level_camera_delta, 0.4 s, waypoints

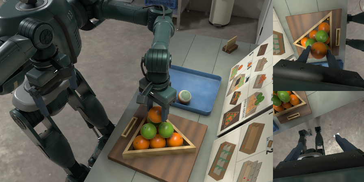R -244 503 512, 0 100 0, -51 0 -86, 110. L 37 616 543, 0 100 0, -69 0 72, 53. Base. Camera 781, -3 69 72, 100 5 0

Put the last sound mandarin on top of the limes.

R500500500 L501519499500500500515
